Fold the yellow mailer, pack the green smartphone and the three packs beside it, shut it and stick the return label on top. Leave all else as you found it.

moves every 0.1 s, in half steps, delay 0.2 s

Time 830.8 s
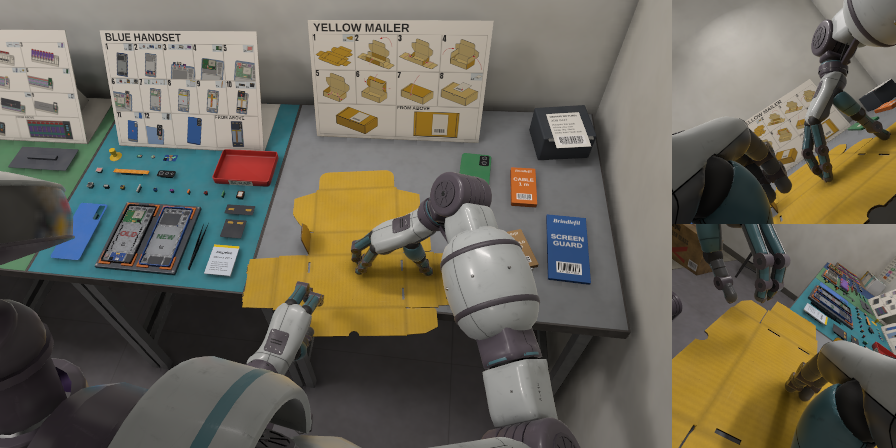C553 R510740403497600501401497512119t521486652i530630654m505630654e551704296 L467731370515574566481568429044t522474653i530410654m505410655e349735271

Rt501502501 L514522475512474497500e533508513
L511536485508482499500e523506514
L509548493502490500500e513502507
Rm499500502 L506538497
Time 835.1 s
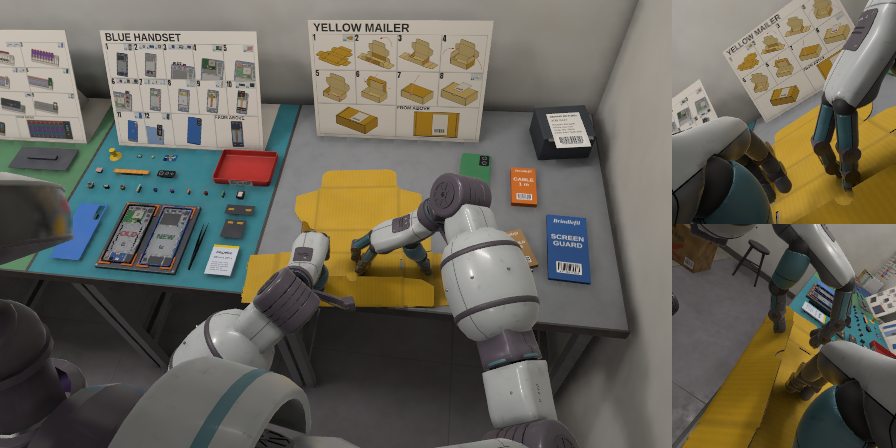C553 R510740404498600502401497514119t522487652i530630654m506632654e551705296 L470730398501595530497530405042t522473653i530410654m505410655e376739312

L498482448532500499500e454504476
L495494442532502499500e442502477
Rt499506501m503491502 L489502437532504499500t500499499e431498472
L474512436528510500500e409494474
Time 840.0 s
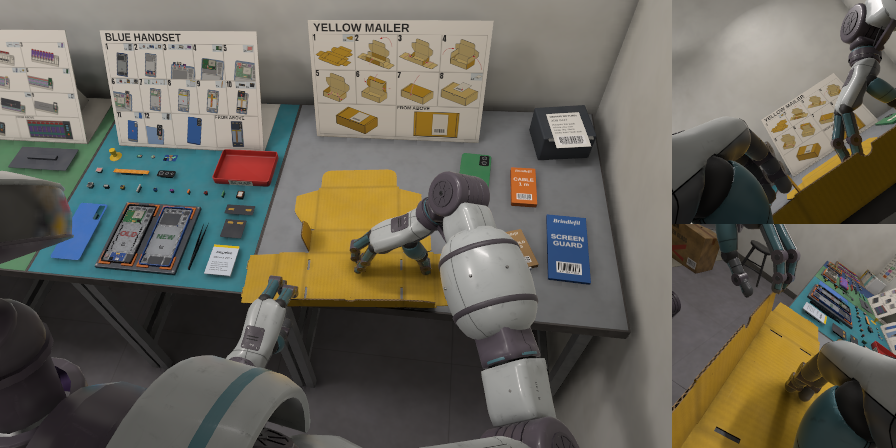C553 R509739404498600502401498513119t522488651i530630654m506629654e551705296 L454729376517572568483570430043t522474653i530410654m505410655e327733306

hold
L500502502
Rt501502500
hold
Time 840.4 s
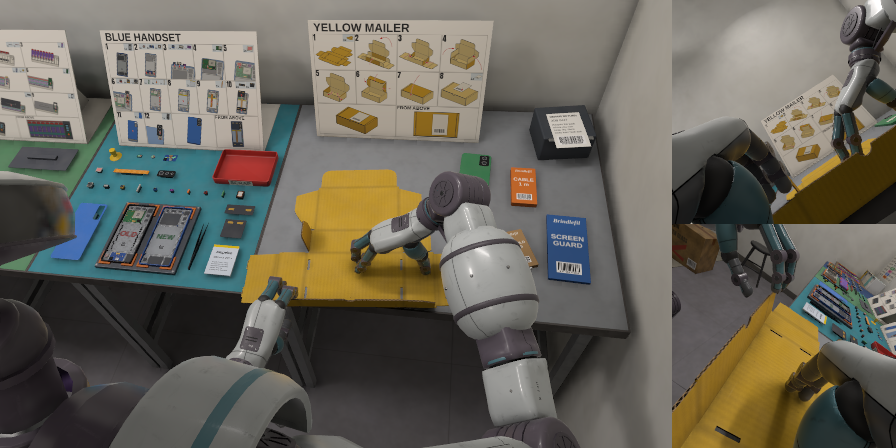C553 R509739404498600502401497513119t522489652i530630654m506630655e551705296 L454730376517572568483570430043t522474653i530410654m505410655e328733306

Rm502491502
Rt501503501
hold
Rm501491501
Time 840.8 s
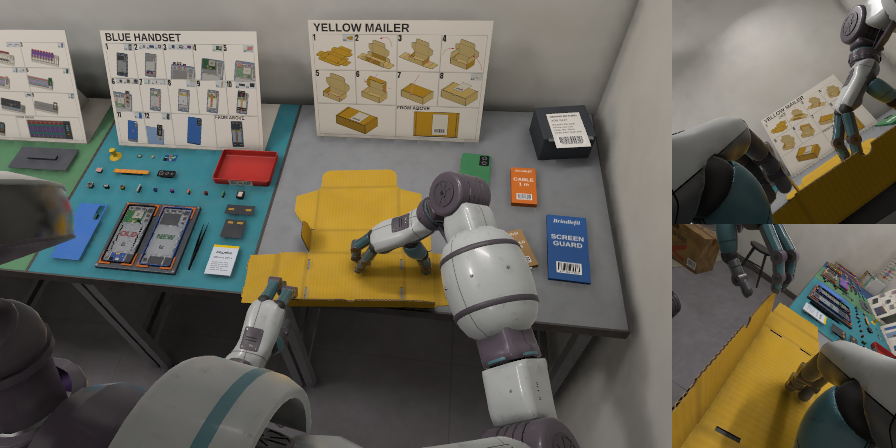C553 R509739404498600502401497513119t522489652i530630654m506630655e551705296 L454730376517572568483570430043t522474653i530410654m505410655e328733305

hold
L497504508
L486512525
L480516542498506502500
L480512550494514503500
Rt501502500m502492502 L486504551492520503500e448468567
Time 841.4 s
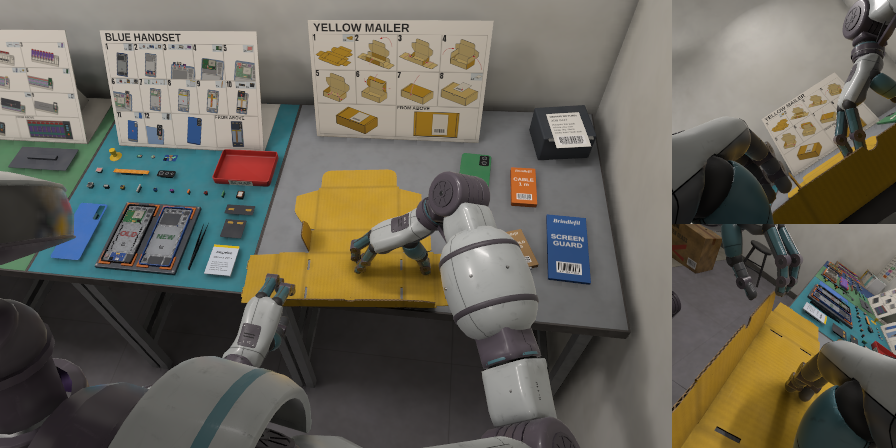C553 R509739404498600502401498513119t522489652i530630654m506630654e551705296 L451731380517572567482569430044t522474653i530410654m505410655e324731309

L496498547492528503500e443460579
L504494542492534503500e441454583
L507494534492536503500e443448583
L511494529494538503500t500500501e447444583
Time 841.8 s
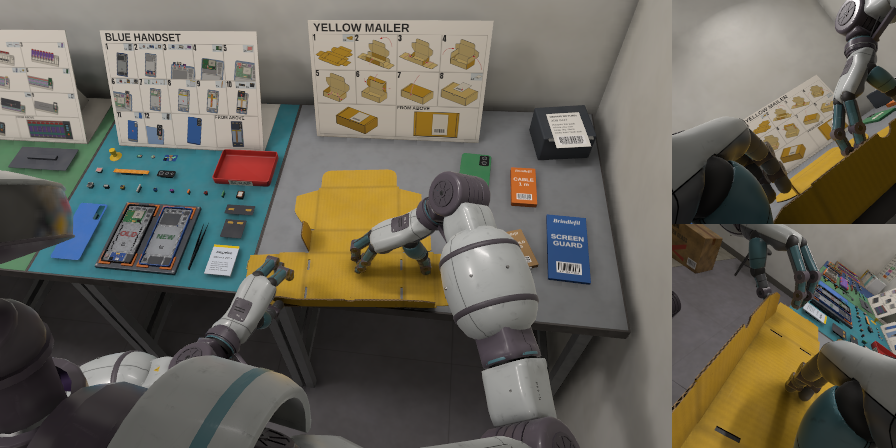C553 R510739404498600502401498513119t522489652i530630654m506631654e551705296 L450731390528576559466565432044t522474653i530410654m505410655e312723324

L514496525494538501500t499500501e453442580
L516498521494538501500e458440576
L515498517496538500500e464438571
Rm501491502 L517498515498540500500t500498500e470440569
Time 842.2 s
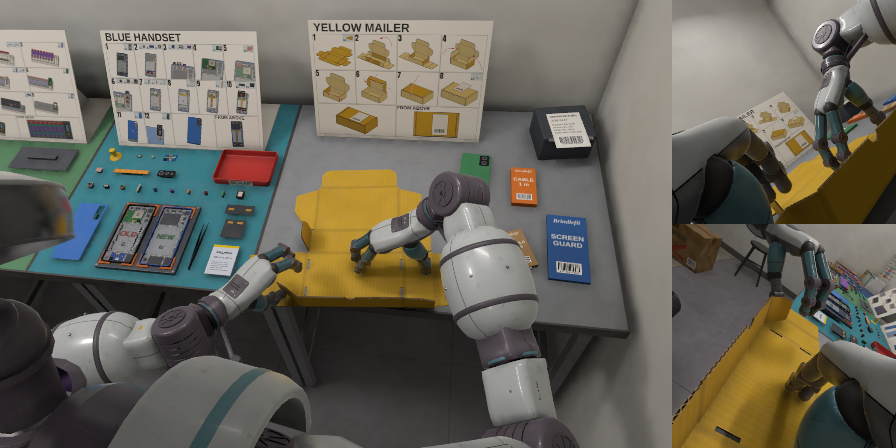C553 R510739404498600502401498513119t522489651i530630654m506630654e551705296 L454730394541579546448562441045t521476654i530410654m505410655e302711342

Rt500503501 L519500510500540500500e476440568
L519500510498540498500t500497499
L521500510498540498500
L523500508498538500500
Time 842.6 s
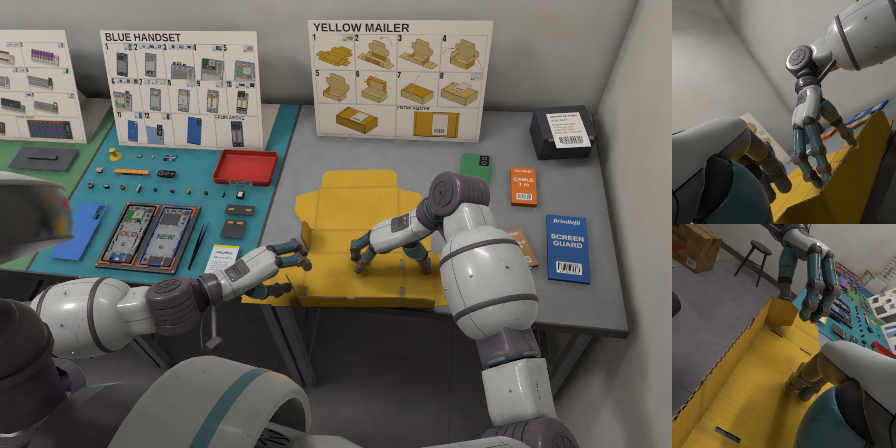C553 R509739404498600502401498513119t522489651i530630654m506630654e551705296 L458729396552579533433562459045t521475654i530410654m505410655e297698356

L524500504498538500500
L526500504498540500500
L526502502498538500500
L528502500498538500500
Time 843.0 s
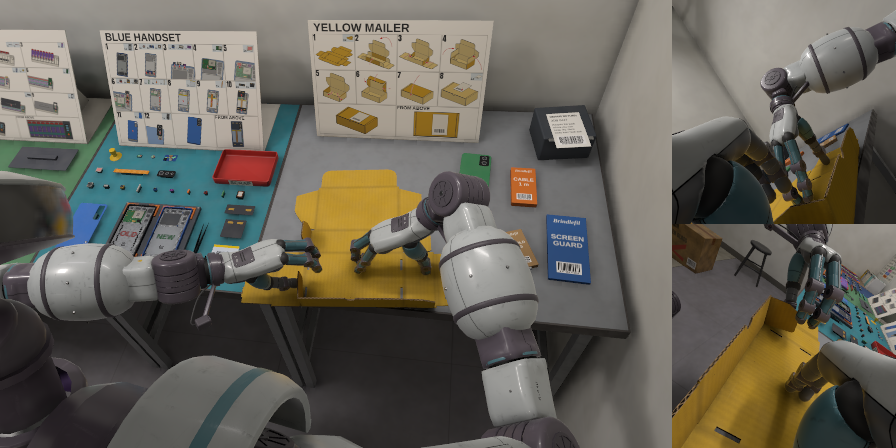C553 R509739404498600502401498513119t522489652i530630654m506630654e551705296 L463729396559579517424562480044t521474653i530410654m505410655e299685373

L532504493498538500500
Rm502492502 L533506489498534500500t501499500
L536508481498524502500
L536508475498516502500
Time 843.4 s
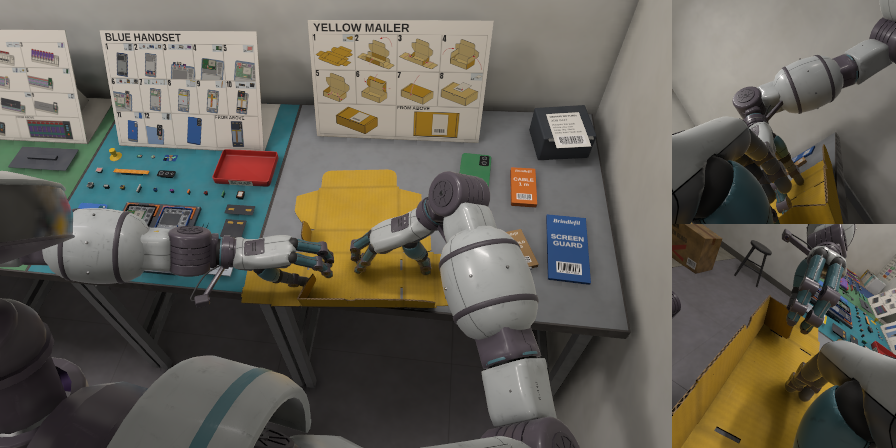C553 R509739404498600502401498513119t522489652i530630654m506630654e551705296 L469729394562578502422562500044t521474653i530410654m505410655e307671389

L532508471
L522508476t501500500
L513506485
hold
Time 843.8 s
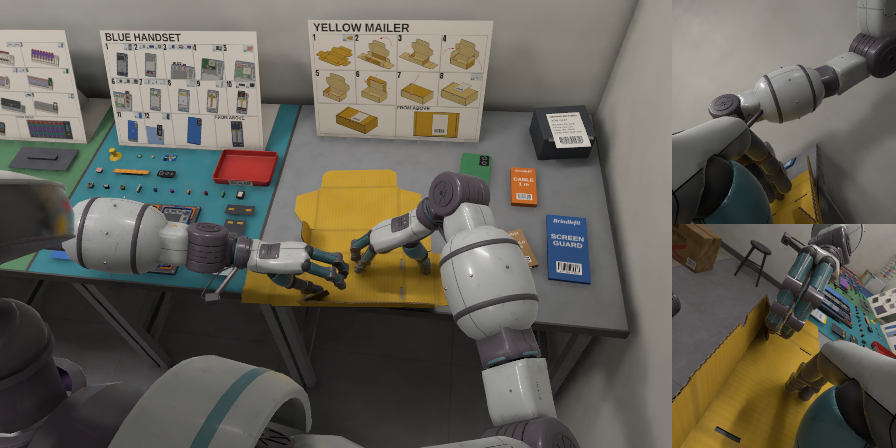C553 R510739404498600502401498513119t522489652i530630654m506630654e551705296 L475730388562579497421562505043t521474653i530410654m505410655e314671394

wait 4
Rm501492503
L497498506
L486484519498500504500t501500501
L478470526499500508500
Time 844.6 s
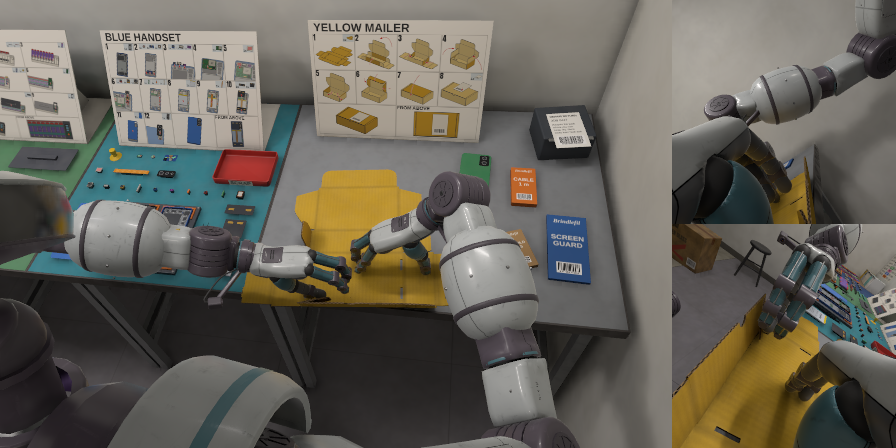C553 R510739404498600502401497513119t522490652i530630654m506630655e551705296 L475730388562579497421562505044t521474653i530410654m505410655e314671394

L480460522499498514500
Rm501491501 L485456511500498520500
L490452505500496524500t500500499e522380548
Rm501492501 L494454499502496526500e530384544
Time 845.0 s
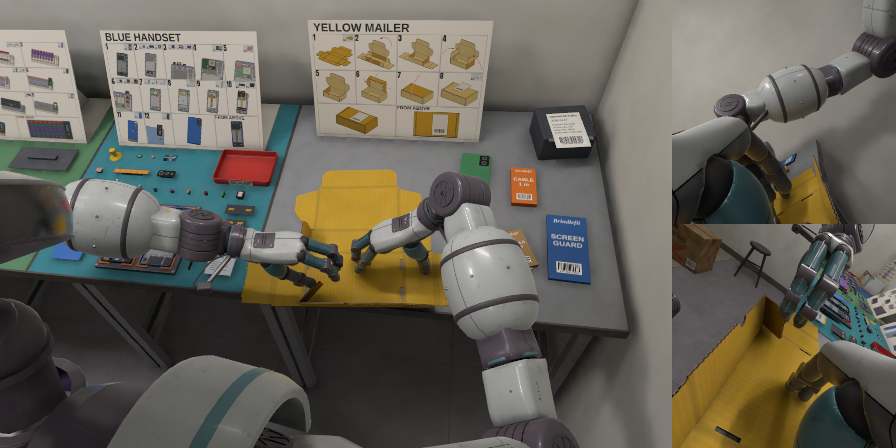C553 R510739404498600502401497513119t522490652i530630654m506630655e551705296 L471722391554584497416554504044t522474654i530410654m505410655e314652402

L496470496502498520500e527416530
L500488500e515458515
L500498504e506486505
Le502496502
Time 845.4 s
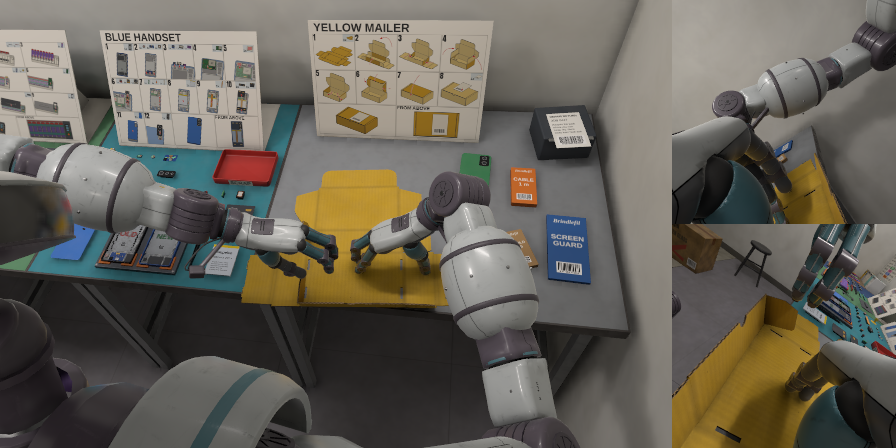C553 R510739404498600502401498513119t522490652i530630654m506631654e551705296 L469715391543590500410543502044t522474653i530410654m505410655e318636407

Rt501502500
hold
Rm501491502
L502502502
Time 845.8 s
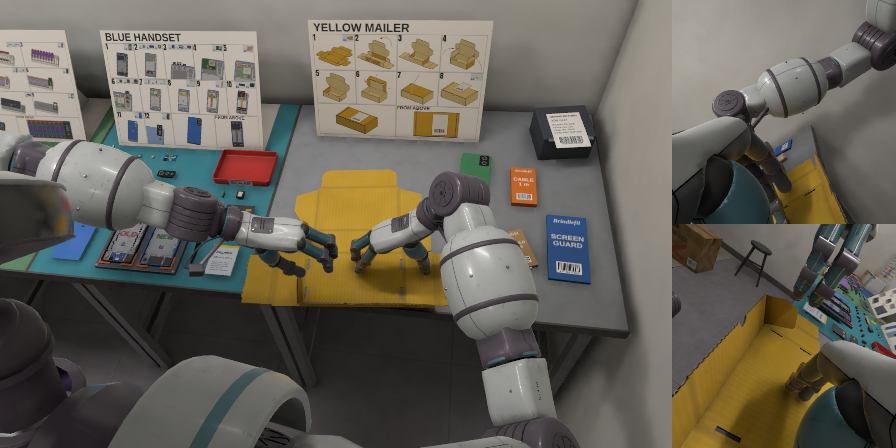C553 R510739404498600502401498513119t522490652i530630654m506631654e551705296 L469715391543590499410543502044t522474653i530410654m505410655e318635408

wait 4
Rm502491502
L496502502t499499500i500501500m500502499
L458500508499500494500t499496500i500504500m500506500
L413500512499500488500
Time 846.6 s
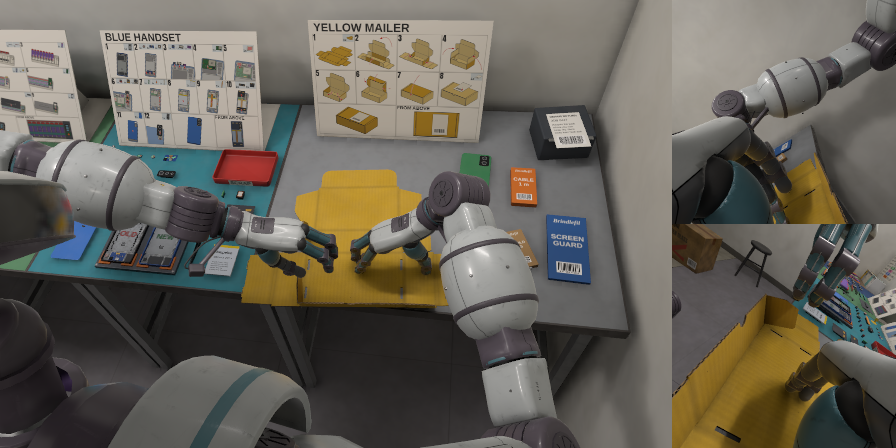C553 R510739404498600502401498513119t522489651i530630654m506631654e551705296 L468715391543590499410543502044t522474653i530410654m505410655e317635407

Rm501490502 L387500514499500484500t500496500i500504500m500505500
L387500512498500482500t500497500i500504500m500503500
L406506504498496482500t500497500i500504500
L427516494499492484500t500499500i500501500e418540413
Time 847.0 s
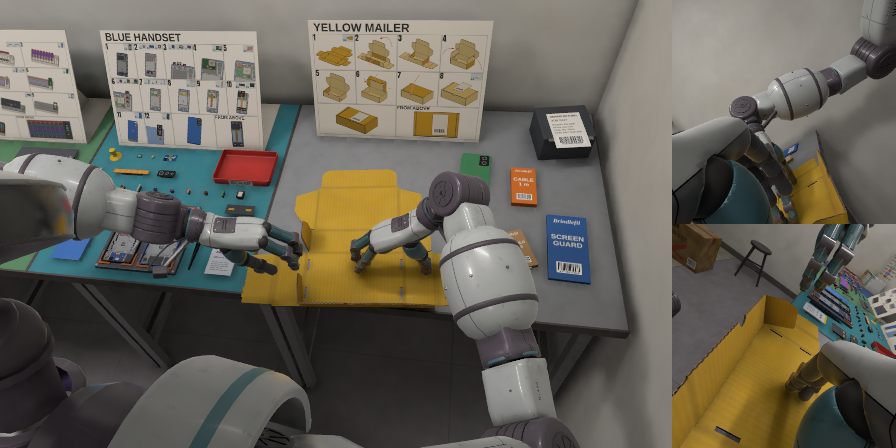C553 R509739404498600502401498513119t522488651i530630654m506630654e551705296 L447714394553585500415553502033t521469653i530415654m505417655e294637392

L447522489499492486500t501490498i500506499m500504499e437542425
L471520488501492490500t500499500i500501500m500501500e459546441
L485520485501490492500t500496499i500503499m500502499e472548450
L489518487499490494500t499503501i500498500m500498500e476546452
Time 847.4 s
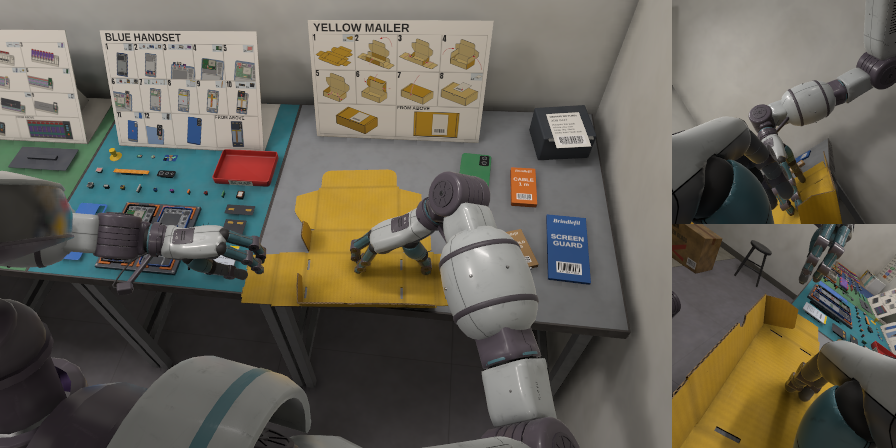C553 R509739404498600502401498513119t522488651i530630654m506630654e551705296 L435717392561579503421561497023t522463652i530420654m505420654e280646376

L489518487499490494500i500498501e478546450
L489518487501492492500t500502501i500498501e480546450
L489518487501492492500e481544447
L489520485501490494500e483542447
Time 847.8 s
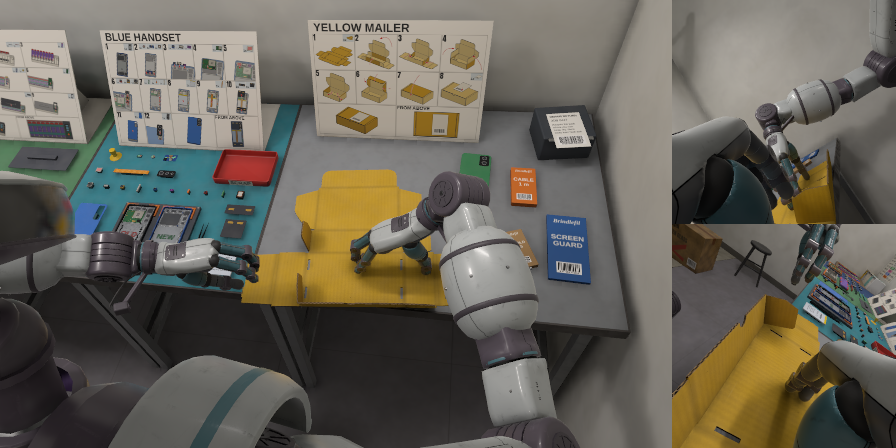C553 R509739404498600502401498513119t522488651i530630654m506630654e551705296 L432721389564576507424565492028t521466653i530418655m505418654e275655365

L491522485501490494500e485542447
Rt500503501m501492503 L491526485501490492500e488542449
L491526485501490492500e490536453
L491526485501490492500e492532457
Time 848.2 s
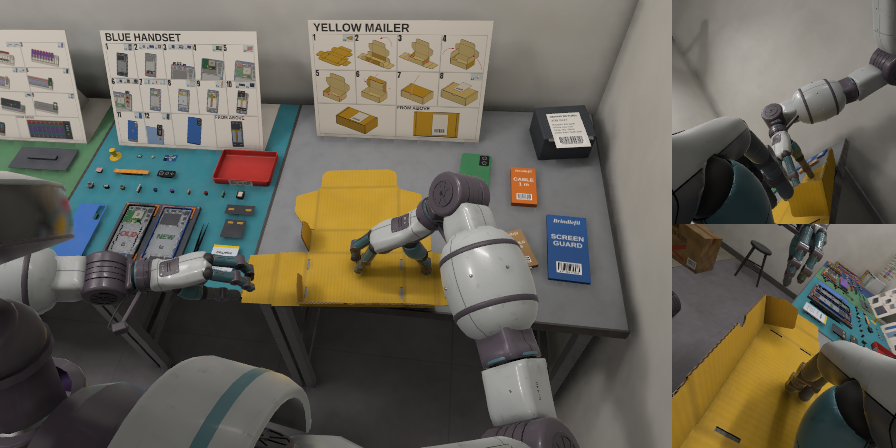C553 R509739404498600502401498513119t522489651i530630654m506630654e551705296 L430725385568573513428569488028t521466653i530418655m505418654e272664355

L491542485501490492500e497532464
Rm501492501 L493562485501492490500e506538473
L497552490
L500524496500498498500
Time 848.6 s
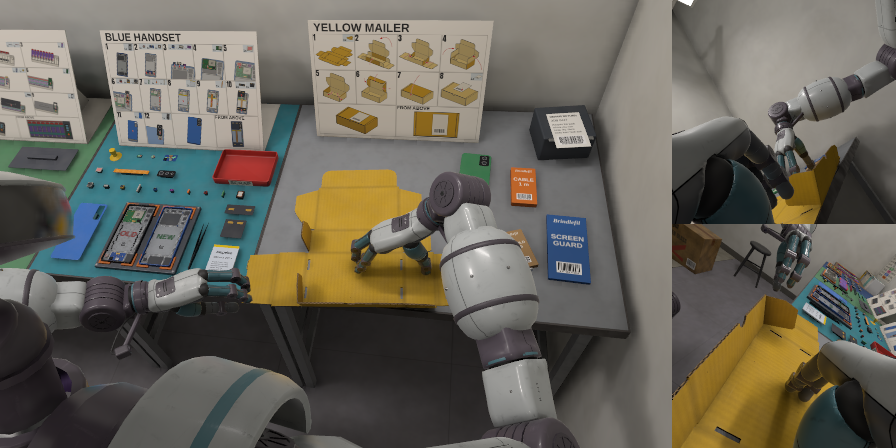C553 R510739404498600502401497513119t522489652i530630654m506630655e551705296 L428734382571568518434574484028t521466653i530418655m505418654e271671347

hold
hold
hold
hold
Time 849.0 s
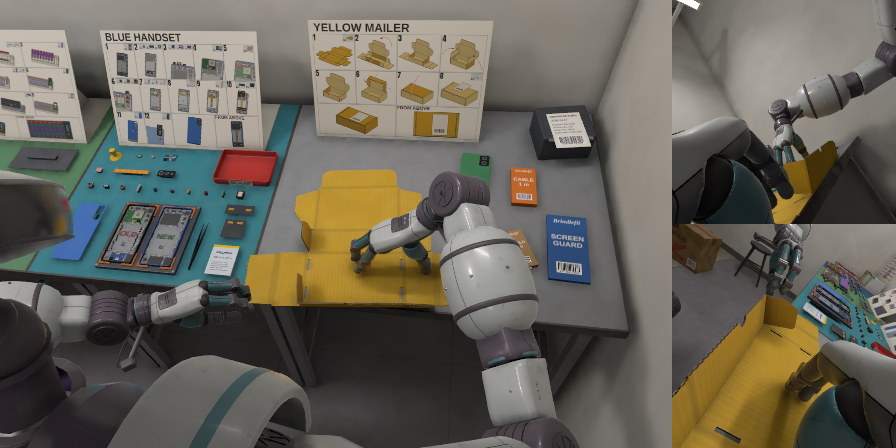C553 R509739404498600502401498513119t522489651i530630654m506630654e551705296 L428737381572567519435574483028t521466653i530418655m505418654e272673346

Rm502492502
L502502504
L509514509
L518528519
L520530526
L519520529
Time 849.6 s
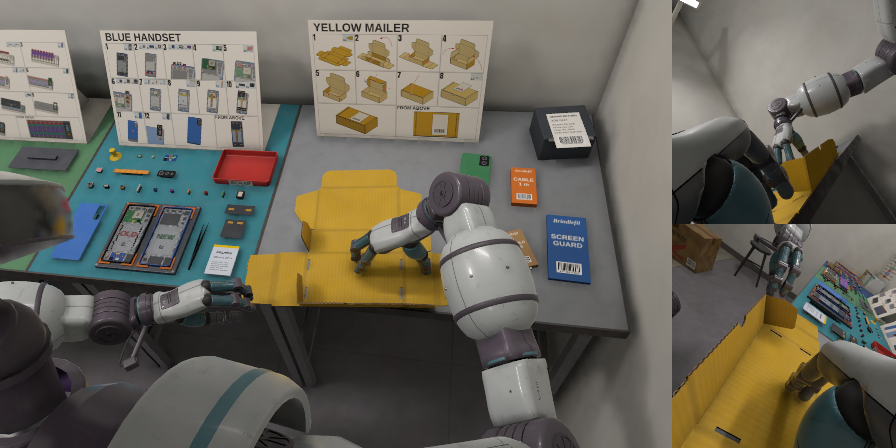C553 R509739404498600502401498513119t522489652i530630654m506630654e551705296 L429740383572567519435574483028t521466653i530418655m505418654e274676347

L519510533
L519504533
Rm501493502 L514488521
L505474510
